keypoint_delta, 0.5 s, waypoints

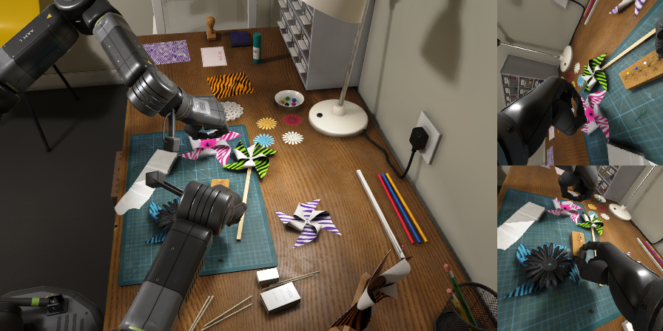R -81 679 567, -23 97 12, 43 0 90, 0, tips 33 78 94, 29 110 121, 5 40 64, -10 37 59, -22 38 55. L -94 631 786, -9 90 42, -97 1 -24, 0, tips 18 -39 106, 20 -52 108, 7 -45 64, -10 -42 57, -21 -41 52. Camera 1454, 0 68 74, 100 0 0

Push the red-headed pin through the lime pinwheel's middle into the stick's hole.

R500504500500501500500501500t500500500i500499501m501501500r500500500l500500500 L513531438524479540525480530t500496499i500504497m500500500r500501500l500500500
